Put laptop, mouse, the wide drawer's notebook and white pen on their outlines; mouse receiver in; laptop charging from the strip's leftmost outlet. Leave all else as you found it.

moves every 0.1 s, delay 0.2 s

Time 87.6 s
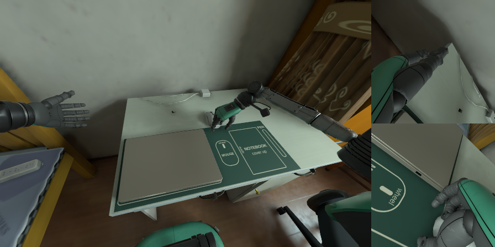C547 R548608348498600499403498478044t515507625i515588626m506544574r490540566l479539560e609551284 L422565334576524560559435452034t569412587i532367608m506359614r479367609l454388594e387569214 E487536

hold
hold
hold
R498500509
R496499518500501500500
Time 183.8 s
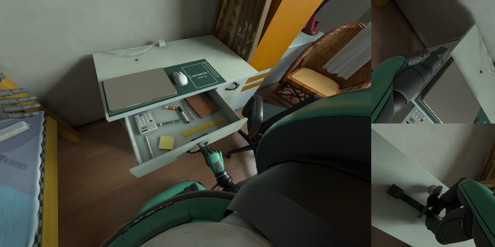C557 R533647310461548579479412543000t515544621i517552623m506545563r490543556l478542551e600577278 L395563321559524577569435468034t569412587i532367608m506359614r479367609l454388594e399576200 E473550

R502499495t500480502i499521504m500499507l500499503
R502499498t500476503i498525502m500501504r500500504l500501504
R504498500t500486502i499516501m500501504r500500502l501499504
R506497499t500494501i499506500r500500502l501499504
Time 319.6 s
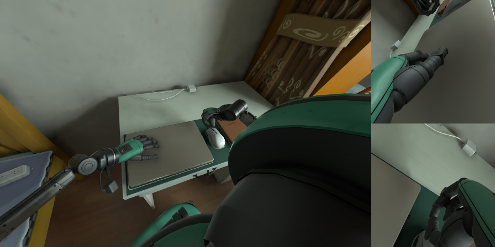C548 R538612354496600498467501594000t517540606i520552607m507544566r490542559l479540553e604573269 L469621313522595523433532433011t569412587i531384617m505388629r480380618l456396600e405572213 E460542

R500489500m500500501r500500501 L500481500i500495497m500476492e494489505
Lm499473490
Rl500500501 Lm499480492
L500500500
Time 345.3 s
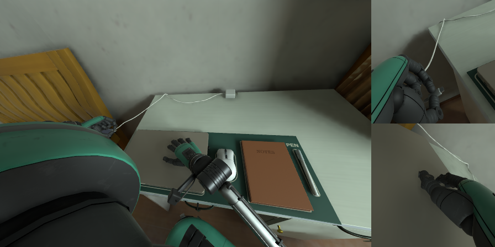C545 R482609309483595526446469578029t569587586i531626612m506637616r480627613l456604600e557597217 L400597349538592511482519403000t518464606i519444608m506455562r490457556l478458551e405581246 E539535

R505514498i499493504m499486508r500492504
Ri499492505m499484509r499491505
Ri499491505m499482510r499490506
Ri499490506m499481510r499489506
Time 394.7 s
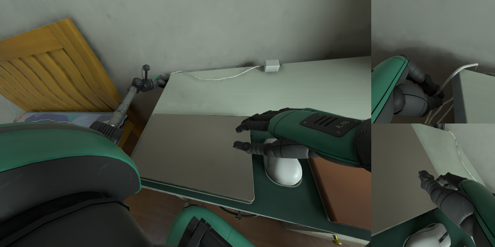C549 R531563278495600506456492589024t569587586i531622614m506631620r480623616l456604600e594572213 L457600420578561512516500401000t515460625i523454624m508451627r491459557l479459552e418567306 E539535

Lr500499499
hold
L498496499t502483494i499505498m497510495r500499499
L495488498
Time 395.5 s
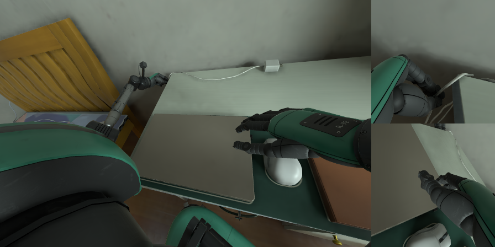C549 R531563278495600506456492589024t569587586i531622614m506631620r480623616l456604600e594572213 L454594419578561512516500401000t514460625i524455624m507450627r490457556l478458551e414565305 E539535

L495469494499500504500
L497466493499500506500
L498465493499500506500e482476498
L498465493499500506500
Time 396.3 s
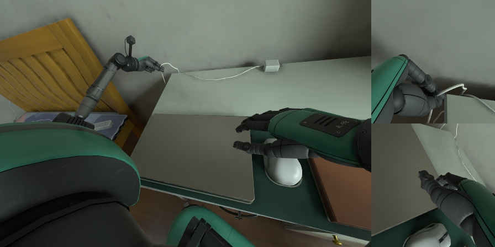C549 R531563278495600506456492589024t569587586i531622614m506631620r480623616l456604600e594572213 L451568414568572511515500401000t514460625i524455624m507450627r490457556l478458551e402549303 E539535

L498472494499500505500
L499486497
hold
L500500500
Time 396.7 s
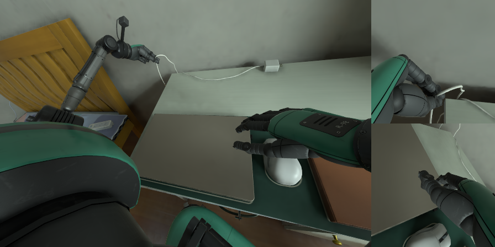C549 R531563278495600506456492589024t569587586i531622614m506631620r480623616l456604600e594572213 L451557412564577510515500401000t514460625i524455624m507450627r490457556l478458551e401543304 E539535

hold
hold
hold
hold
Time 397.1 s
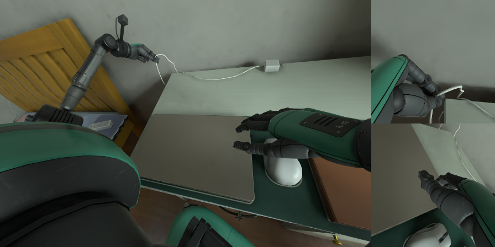C549 R531563278495600506456492589024t569587586i531622614m506631620r480623616l456604600e594572213 L451557412564576510515500401000t514460625i524455624m507450627r490457556l478458551e401543304 E539535

hold
hold
hold
hold
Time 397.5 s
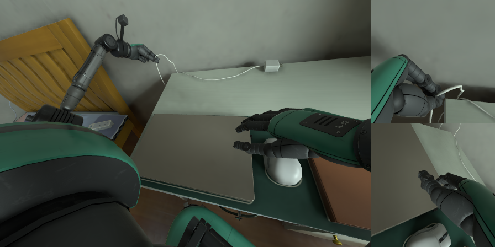C549 R531563278495600506456492589024t569587586i531622614m506631620r480623616l456604600e594572213 L451557412564576509515500401000t514460625i524455624m507450627r490457556l478458551e401544304 E539535

hold
hold
hold
hold
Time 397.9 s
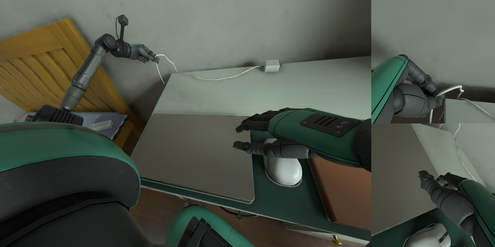C549 R531563278495600506456492589024t569587586i531622614m506631620r480623616l456604600e594572213 L451557412564576510515500401000t514460625i524455624m507450627r490457556l478458551e401544304 E539535

hold
hold
L499484497500499500500
L498469494500498500500
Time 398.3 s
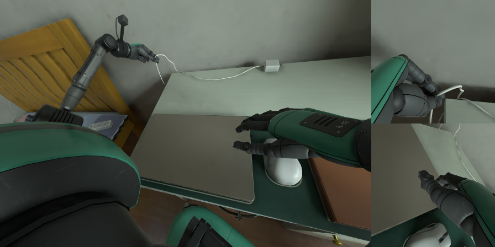C549 R531563278495600506456492589024t569587586i531622614m506631620r480623616l456604600e594572213 L451557412564576510515500401000t514460625i524455624m507450627r490457556l478458551e401544304 E539535

L498460492
L499462492500498499500
L498462492
L498462492500498500500
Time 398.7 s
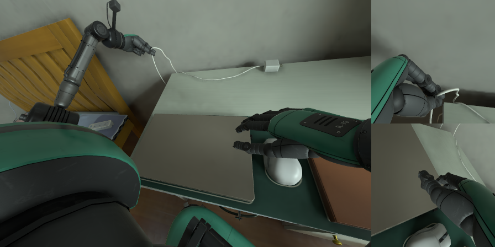C549 R531563278495600506456492589024t569587586i531622614m506631620r480623616l456604600e594572213 L450544409564576511518500402000t514460625i524455624m507450627r490457556l478458551e400540304 E539535

L498461492500498500500
L498461492
L498462493500499499500
L498462493500498499500
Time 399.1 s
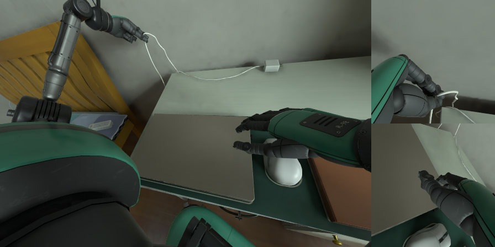C549 R531563278495600506456492589024t569587586i531622614m506631620r480623616l456604600e594572213 L449528406564576513520500402000t514460625i524455624m507450627r490457556l478458551e399534305 E539535

L499462492
L498462492501498500500
L498462492501498499500
L498462493500498499500
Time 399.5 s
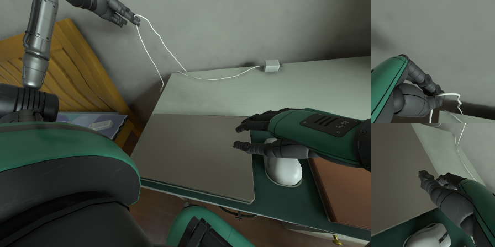C549 R531563278495600506456492589024t569587586i531622614m506631620r480623616l456604600e594572213 L448512403564575515523500403000t514460625i524455624m507450627r490457556l478458551e399525305 E539535

L498461493500498499500
L498464493
L499477495500499500500
L500491498
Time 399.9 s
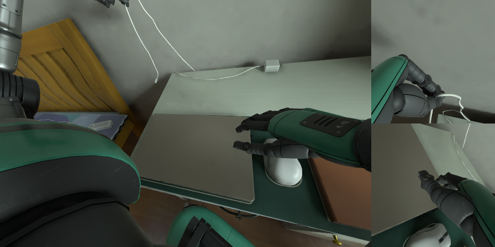C549 R531563278495600506456492589024t569587586i531622614m506631620r480623616l456604600e594572213 L448497400565574517525500403000t514460625i524455624m507450627r490457556l478458551e400513304 E539535

hold
hold
hold
hold
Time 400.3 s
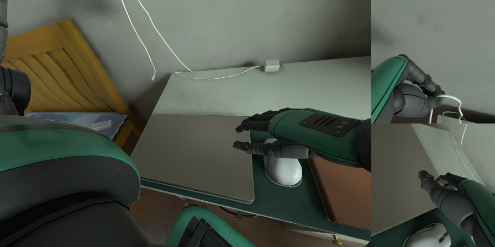C549 R531563278495600506456492589024t569587586i531622614m506631620r480623616l456604600e594572213 L448495400564575517526500403000t514460625i524455624m507450627r490457556l478458551e400511303 E539535

hold
hold
hold
hold
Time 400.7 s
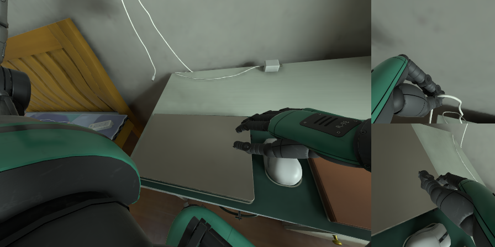C549 R531563278495600506456492589024t569587586i531622614m506631620r480623616l456604600e594572213 L448495400564575517526500403000t514460625i524455624m507450627r490457556l478458551e400511303 E539535

L516497491501500499500
L533494482501500498500
L542492477501500497500
L542492477
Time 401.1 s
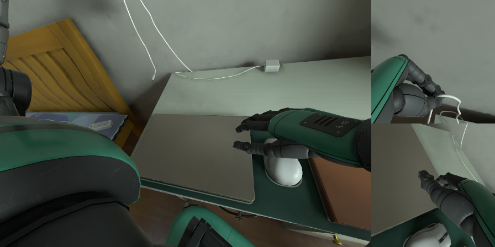C549 R531563278495600506456492589024t569587586i531622614m506631620r480623616l456604600e594572213 L454494396565574518526501403000t514460625i524455624m507450627r490457556l478458551e400512303 E539535

L540492477500500497500e502494500
L540493478500500497500e503493501
L541494478501500497500
L542494479501500498500
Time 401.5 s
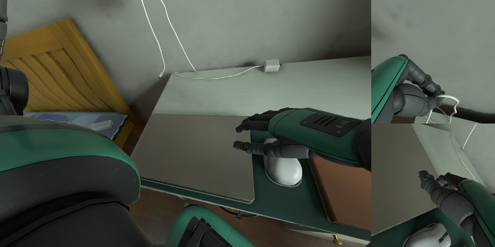C549 R531563278495600506456492589024t569587586i531622614m506631620r480623616l456604600e594572213 L471491387568571518526500403000t514460625i524455624m507450627r490457556l478458551e400510303 E539535

L542496479500501498500
L542498481500501498500
L542499482500501498500
L543501482
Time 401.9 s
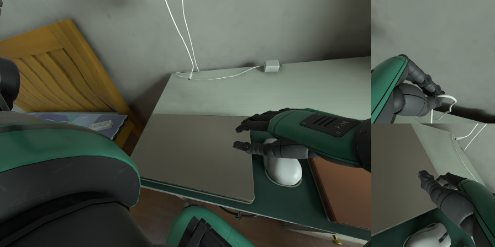C549 R531563278495600506456492589024t569587586i531622614m506631620r480623616l456604600e594572213 L489489379570569519526500403000t514460625i524455624m507450627r490457556l478458551e403503303 E539535

L543501481501502499500
L543501482501502498500
L543500483
L543500482500501499500
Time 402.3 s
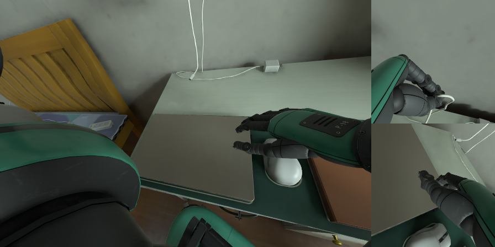C549 R531563278495600506456492589024t569587586i531622614m506631620r480623616l456604600e594572213 L507490371571568518524500403000t514460625i524455624m507450627r490457556l478458551e409493303 E539535

L543500482500501499500
L543501482500502498500
L543501482
L543501482501501499500
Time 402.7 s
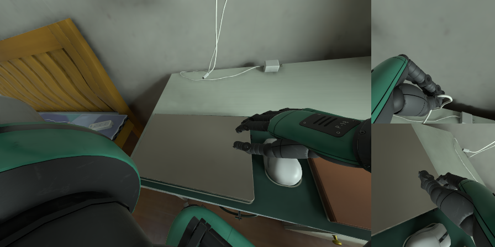C549 R531563278495600506456492589024t569587586i531622614m506631620r480623616l456604600e594572213 L525490364573567516522500402000t514460625i524455624m507450627r490457556l478458551e419482302 E539535

L543500483501501499500
L543501483501502498500e531490505
L542504483e530500513
L539508484500501498500e529507518
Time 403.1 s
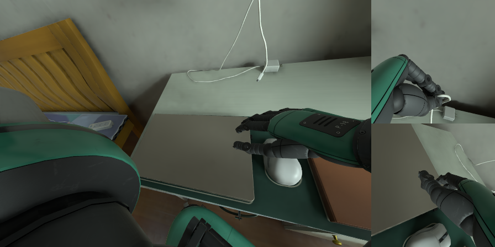C549 R531563278495600506456492589024t569587586i531622614m506631620r480623616l456604600e594572213 L544491356574565516520501402000t514460625i524455624m507450627r490457556l478458551e432475302 E539535

L528513488500501499500e521510516
L514518493e511508510
L504521497500500501500e502506506
L499521499
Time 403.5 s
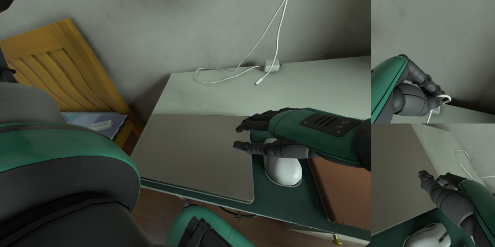C549 R531563278495600506456492589024t569587586i531622614m506631620r480623616l456604600e594572213 L555496351575565515519500402000t514460625i524455624m507450627r490457556l478458551e440477308 E539535

L495522500499500501500
L493523501
L487523504500500502500
L481522506
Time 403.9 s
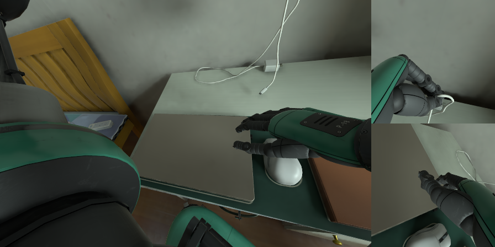C549 R531563278495600506456492589024t569587586i531622614m506631620r480623616l456604600e594572213 L554505351574566514519500402000t514460625i524455624m507450627r490457556l478458551e439480310 E539535

L474518507500500502500
L469515508
L466513509499500501500e469515498
L466513509499500501500
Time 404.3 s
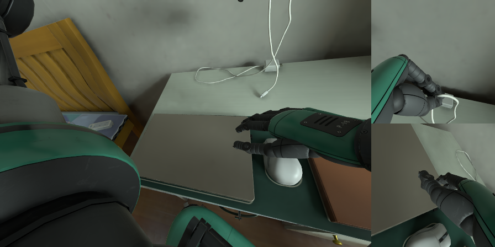C549 R531563278495600506456492589024t569587586i531622614m506631620r480623616l456604600e594572213 L544513354572567515519501402000t514460625i524455624m507450627r490457556l478458551e430485311 E539535

L466512510500500502500
L466513510500500502500
L466512509
L466513509499500501500
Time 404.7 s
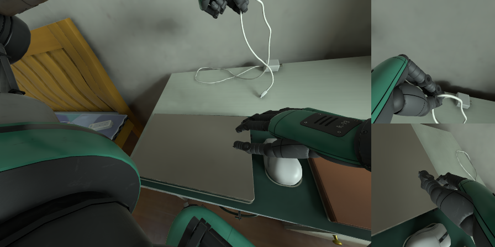C549 R531563278495600506456492589024t569587586i531622614m506631620r480623616l456604600e594572213 L530519359571569514519501402000t514460625i524455624m507450627r490457556l478458551e417494310 E539535

L467513510499500502500
L467514510
L468516509500500502500
L469518509500501502500
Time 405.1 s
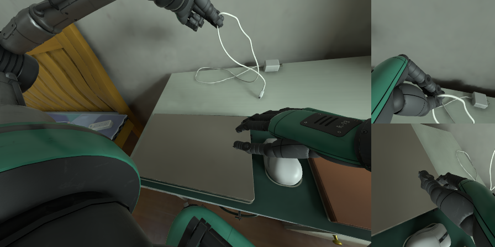C549 R531563278495600506456492589024t569587586i531622614m506631620r480623616l456604600e594572213 L516524363570570514519500402000t514460625i524455624m507450627r490457556l478458551e406507308 E539535

L469518509500501502500
L470520509499501502500
L471521509499501502500
L472522509499501503500
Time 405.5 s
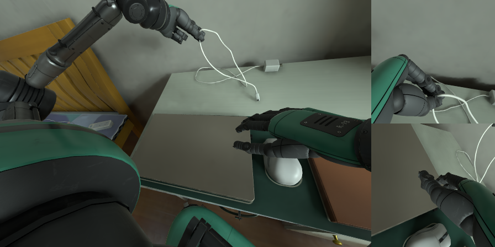C549 R531563278495600506456492589024t569587586i531622614m506631620r480623616l456604600e594572213 L503532367569572513518500402000t514460625i524455624m507450627r490457556l478458551e399526305 E539535

L472522508
L471522508500500502500e495535484
L471522508500501502500e496531483
L472522509500501503500
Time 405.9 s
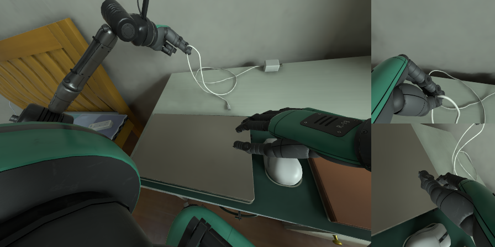C549 R531563278495600506456492589024t569587586i531622614m506631620r480623616l456604600e594572213 L491542370567574511517500401000t514460625i524455624m507450627r490457556l478458551e397543299 E539535

L472521509500501502500
L473521508499501502500
L483513505
L494505502500500501500
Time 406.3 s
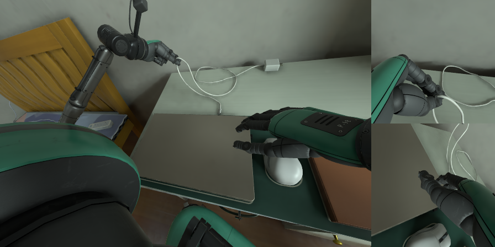C550 R531563278495600507456492589024t569587586i531622614m506631620r480623616l456604600e594572213 L479551374564576510515500401000t514460625i524455624m507450627r490457556l478458551e396554292 E539535

hold
hold
L497512502500500501500
L493524504500501501500
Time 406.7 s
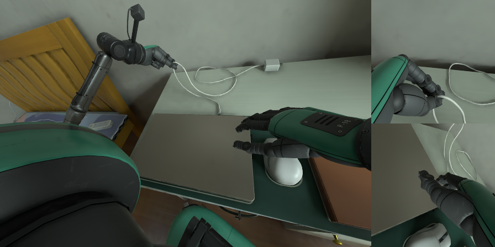C549 R531563278495600506456492589024t569587586i531622614m506631620r480623616l456604600e594572213 L478552374564576510515500401000t514460625i524455624m507450627r490457556l478458551e396555291 E539535

L491531506499501501500
L492530506500501502500
L492531506500502502500
L492530505500502502500
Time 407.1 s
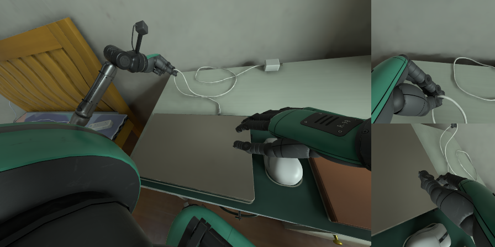C550 R531563278495600506456492589024t569587586i531622614m506631620r480623616l456604600e594572213 L475563377562578509514500401000t514460625i524455624m507450627r490457556l478458551e396559288 E539535

L494525504500501502500e498502494
L496519502500500502500
L497515500500500502500
L497515500499500502500
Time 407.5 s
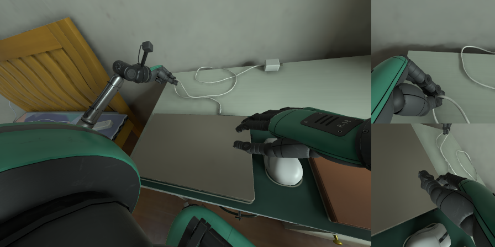C550 R531563278495600506456492589024t569587586i531622614m506631620r480623616l456604600e594572213 L472574378560580508512500401000t514459625i524455624m507450627r490457556l478458551e395560285 E539535

L498510500
L499503500500500501500
hold
hold
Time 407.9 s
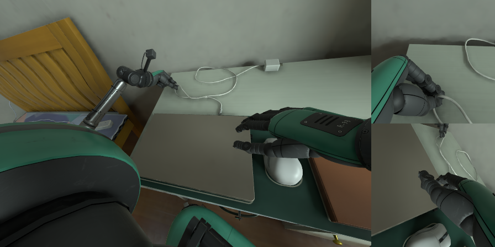C550 R531563278495600506456492589024t569587586i531622614m506631620r480623616l456604600e594572213 L471578378559581507512500401000t514459625i524455624m507450627r490457556l478458551e395561284 E539535

Lt502483494m498510495
Lt502492496i500497500m499502497r500501502l500501501
Lt501509499i501484502m500487499r500501504l501501503
Lt501520499i501474502m500476499r500502508l501502507
Lt501524500i500474500m500475499r500501505l500502504
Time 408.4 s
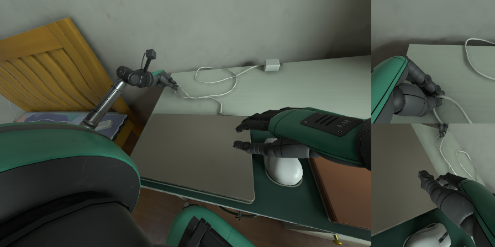C550 R531563278495600506456492589024t569587586i531622614m506631620r480623616l456604600e594572213 L471578378558581507512500401000t514459624i524451625m506448625r490458557l478459552e395561284 E539535

Lt500515500m500486499l500501502
Lm500496500r500500502l500500502
hold
Lr500500502
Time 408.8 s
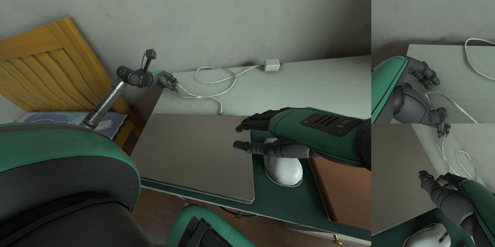C550 R531563278495600506456492589024t569587586i531622614m506631620r480623616l456604600e594572213 L471578378558581507512500401040t515481624i524426625m507425625r490460563l478461557e395561284 E539535

Lr500500502l500500502
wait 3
L500498500
L500495500
L500488500
L500482500
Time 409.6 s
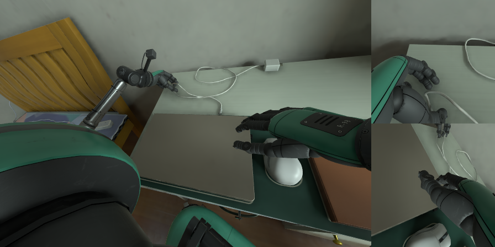C550 R531563278495600506456492589024t569587586i531622614m506631620r480623616l456604600e594572213 L471578378558581507512500401040t515481624i524425625m507426625r490460566l478460560e395561285 E539535

L502474499
L505468499
L509463498
L510466498
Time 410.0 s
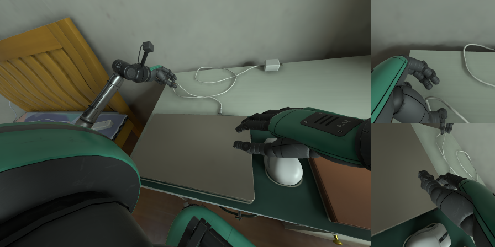C550 R531563278495600506456492589024t569587586i531622614m506631620r480623616l456604600e594572213 L472569378558581507512500401040t515481624i524425625m507426625r490460566l478460560e395558288 E539535

L507477498
hold
hold
hold
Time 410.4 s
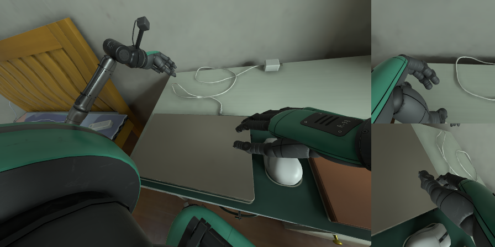C549 R531563278495600506456492589024t569587586i531622614m506631620r480623616l456604600e594572213 L475558377558581507512500401040t515481624i524425625m507426625r490460566l478460560e396554292 E539535

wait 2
Lt500503501i499496501m499504498
Lt500513502i497485502m498517488
Lt500523501i495475500m499529468
Lt500526498i494475497m500524458
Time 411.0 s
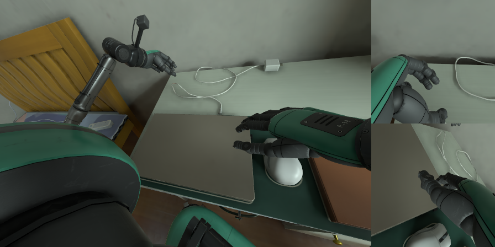C550 R531563278495600506456492589024t569587586i531622614m506631620r480623616l456604600e594572213 L475558377558581507512500401042t515483625i523423626m506428624r490460566l478460560e396554292 E539535

Lt500519497i494484496m501512464
Li496493498
Lm501500492
hold
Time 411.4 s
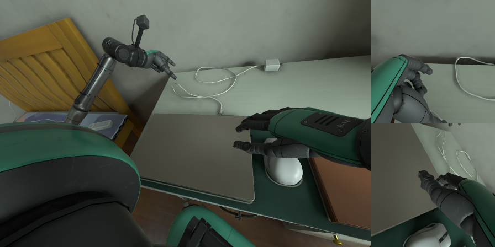C550 R531563278495600506456492589024t569587586i531622614m506631620r480623616l456604600e594572213 L475558377558581507512500401069t515510624i516396624m506456579r490460566l478460560e396554292 E539535

hold
R499497500e501496498 L500497500
R499490499501500500500e502487496 L499489500501500500500e503499500
R499481499e502475492 L499479499e507496500
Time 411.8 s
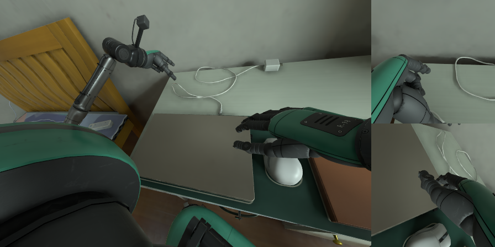C549 R531563278495600506456492589024t569587586i531622614m506631620r480623616l456604600e594572213 L475558378558581507512500401072t515512623i515394624m506456574r490460566l478460560e396554292 E539535

R500475498501500499500e501468490 L499473498e509492500
R500471499e499465491 L500470499e509486501
R500475499e498468489 L500475499500500500500e508485500
R500479500e498470488 L501479500e506484498
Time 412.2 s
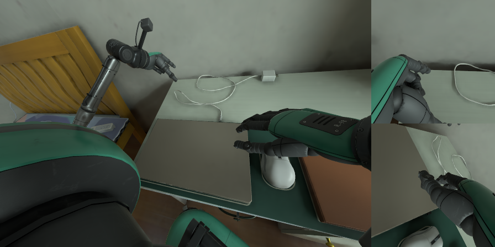C548 R534563281497600508456491590024t569587586i531622614m506631620r480623616l456604600e597570214 L479558381559581507511501401072t515512623i515394624m506456574r490460566l478460560e403561297 E539535

R501482500e498472487 L501482500e506485497
R501484501e497474487 L500484501e508487497
R501489501499500501500e496478485 L501491501e510491496
R501497501e498488490 L501499501499500500500e509499497
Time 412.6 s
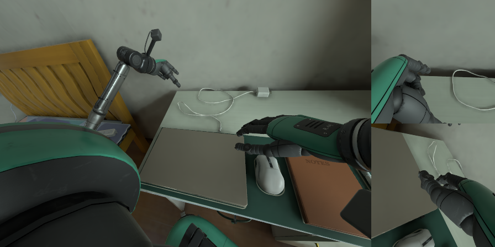C545 R538567285496600508457492590024t569587586i531622614m506631620r480623616l456604600e599570212 L483562386559581507510501401072t515512623i515394624m506456574r490460566l478460560e409567302 E539535

Le506503499
R500502500
hold
hold
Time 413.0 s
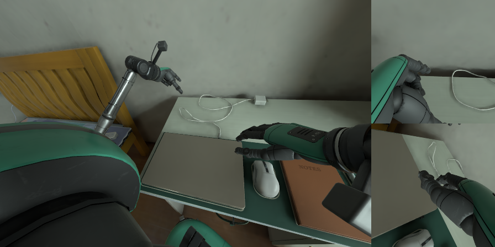C545 R539571287496600506457492590024t569587586i531622614m506631620r480623616l456604600e600571211 L485566388559581506510500401072t515512623i515394624m506456574r490460566l478460560e413571302 E539535

L500501495503507502500t500496501i500503501
L501505492505514504500t500491502i500509502
L502508490505518505500t500486501i500511501
L502507490505518505500t500487499i500512500
